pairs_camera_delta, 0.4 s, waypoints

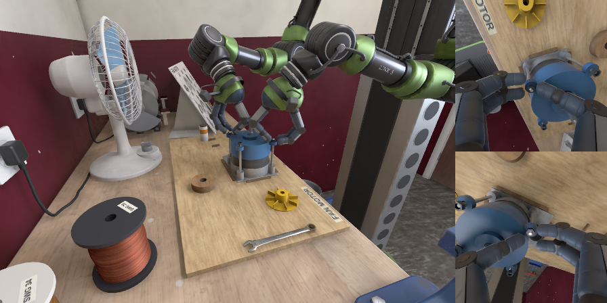R 10 -51 592, 7 91 41, -70 -25 67, 14, tips 0 -16 129, 12 16 131, -12 14 130. L 114 -23 527, -7 89 45, -99 -10 3, 14, tips 0 16 130, 12 -15 130, -12 -15 131. Base. Camera 322, -3 -90 -44

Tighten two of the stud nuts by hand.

R: position x=+0 y=+0 z=+0 rotation rx=+0.7 ry=+16.2 rz=+7.8 grip=-12 thumb thumb_x=+0 thumb_y=+10 thumb_z=-6 index index_x=+0 index_y=-9 index_z=-4 middle middle_x=+0 middle_y=-8 middle_z=-4 | L: position x=+0 y=+1 z=+1 rotation rx=+0.5 ry=+12.4 rz=+5.3 grip=-11 thumb thumb_x=+0 thumb_y=-9 thumb_z=-6 index index_x=+0 index_y=+7 index_z=-3 middle middle_x=+0 middle_y=+7 middle_z=-4 | base forward=+0 left=+0 turn_left=+0.0
